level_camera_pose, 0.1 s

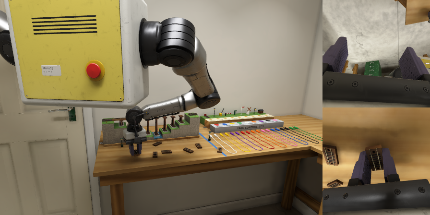R -120 401 809, 0 100 0, -91 0 -41, 23. L -555 -158 906, 0 100 0, 99 0 -16, 94. Base. Camera 444, 0 24 97, 100 0 0
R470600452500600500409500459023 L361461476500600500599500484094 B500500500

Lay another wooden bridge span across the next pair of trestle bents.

R469591463500600500422500437000 L361461477500600500599500484094
